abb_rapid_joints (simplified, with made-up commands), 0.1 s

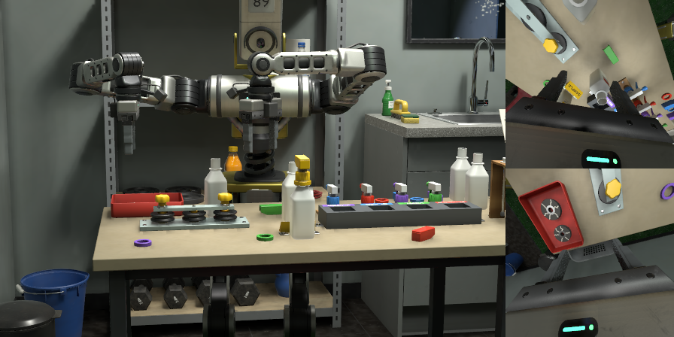R joints 116 66 -103 103 -77 99 122, 415 -327 192, 0 0 -100, 100 9 0, 80. L joints 111 16 -95 97 -69 89 -54, 392 5 192, 0 0 -100, -73 69 0, 80. Torso joints 342. Base. Camera 2453 14 464, -99 -1 -16, -1 100 0
T_ROB_R: MoveAbsJ [116.1,65.6,-102.6,103.3,-76.9,98.6,122.3], v10, fine, tool0;
T_ROB_R: g_MoveTo 80.1;
T_ROB_L: MoveAbsJ [111.2,15.9,-94.7,96.6,-69.5,89.2,-53.7], v10, fine, tool0;
T_ROB_L: g_MoveTo 80.2;
Set_torso [341.7];
Set_base [0.0,0.0,0.0];

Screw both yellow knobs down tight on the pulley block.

Stop;
